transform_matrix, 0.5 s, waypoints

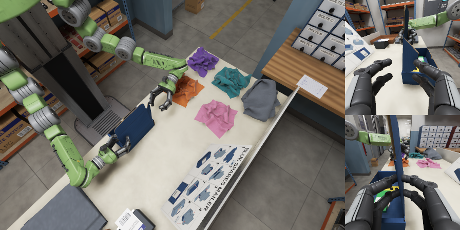R 593 -67 931, 2 98 -21, 100 -1 4, 2, tips 19 -15 143, 18 3 142, -18 6 143, -18 -11 143. L 585 164 936, 14 -96 -24, -99 -12 -11, 46, tips 18 31 147, 18 -31 146, -18 -31 147, -18 31 147. Base. Camera 980 -160 1806, -30 34 -89, 78 63 -2
right matrix: -0.034 0.999 0.021 0.593 0.214 -0.013 0.977 -0.067 0.976 0.037 -0.214 0.931; gripper: 0.002; thumb: 0.019 -0.015 0.143; index: 0.018 0.003 0.142; middle: -0.018 0.006 0.143; ring: -0.018 -0.011 0.143
left matrix: -0.079 -0.987 0.142 0.585 -0.253 -0.118 -0.960 0.164 0.964 -0.112 -0.240 0.936; gripper: 0.046; thumb: 0.018 0.031 0.147; index: 0.018 -0.031 0.146; middle: -0.018 -0.031 0.147; ring: -0.018 0.031 0.147
base: 0.000 0.000 0.000

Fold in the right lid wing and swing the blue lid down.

right matrix: -0.030 0.999 0.020 0.591 0.218 -0.013 0.976 -0.068 0.975 0.034 -0.218 0.926; gripper: 0.000; thumb: 0.018 0.001 0.136; index: 0.018 -0.021 0.127; middle: -0.018 -0.020 0.126; ring: -0.018 0.019 0.125
left matrix: -0.100 -0.993 0.065 0.573 -0.265 -0.037 -0.964 0.111 0.959 -0.114 -0.259 0.942
